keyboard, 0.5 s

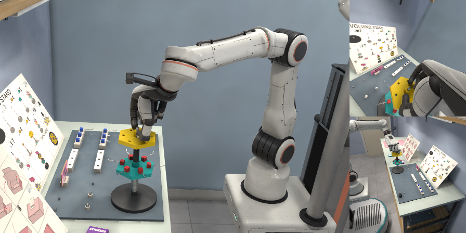R -66 486 970, -15 99 -3, -33 -2 94, 20, tips 24 37 155, 24 96 156, 9 62 104, -14 57 92, -30 54 82. Base. Camera 721, 4 40 92, 100 -9 0

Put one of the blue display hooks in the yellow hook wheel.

> d24 r28 w21 middle 0 0 1 ring 0 0 1 little 0 1 2
